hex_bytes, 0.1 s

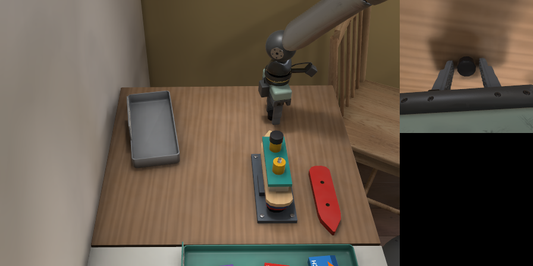R 188 917 1036, 0 100 -1, 18 0 -98, 44. Base. Camera 929, -1 69 72, 100 2 0

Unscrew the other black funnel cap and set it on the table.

8018007B58008008009AA800800800
